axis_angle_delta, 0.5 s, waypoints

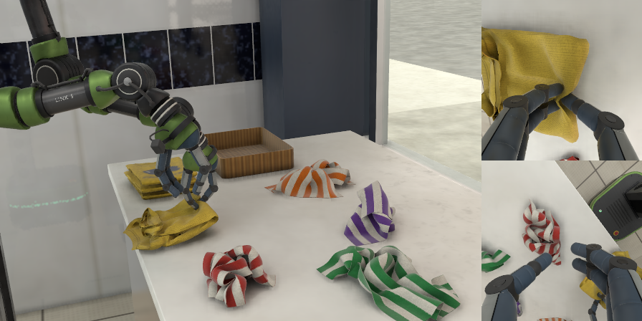R 356 -338 222, 9 0 -100, -81 59 -7, 25, tips 0 -21 146, 12 20 147, -12 21 147. L 438 -40 69, -13 0 -99, 99 2 -13, 0, tips 0 7 145, 12 -6 147, -12 -7 147. Base. Camera 137 -1485 644, 27 91 -30, 95 -30 -5

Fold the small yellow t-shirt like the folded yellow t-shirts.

right position: 0.0 0.0 0.0; rotation: 0.59 -0.81 -0.05 0.3; gripper: 2.4; thumb: 0.0 0.0 0.0; index: 0.0 -0.1 0.0; middle: 0.0 0.0 0.0
left position: -2.3 0.0 5.7; rotation: 0.06 -1.00 0.01 3.3; thumb: 0.0 -2.4 -1.4; index: 0.0 2.0 -1.0; middle: 0.0 2.0 -1.0
base: 0.0 0.0 0.0
